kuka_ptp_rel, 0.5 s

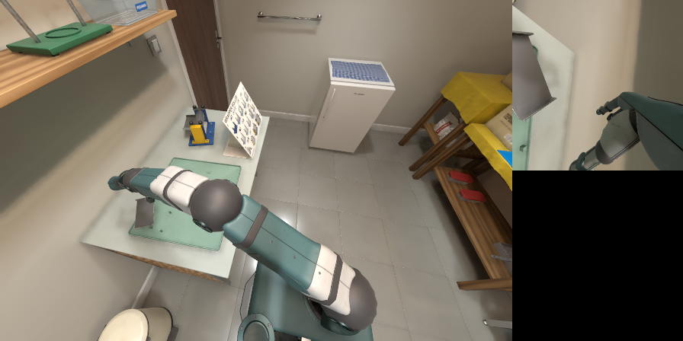R joints -75 56 63 2 -60, 289 781 214, 64 37 -68, -48 88 3, 59, tips 18 -7 124, 21 99 126, 6 35 76. Torso joints 660. Base. Camera 11 189 803, 59 13 -80, 21 -98 0

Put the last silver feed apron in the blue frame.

SET_base({forward -96.6, left 0.0, turn_left 0.08})
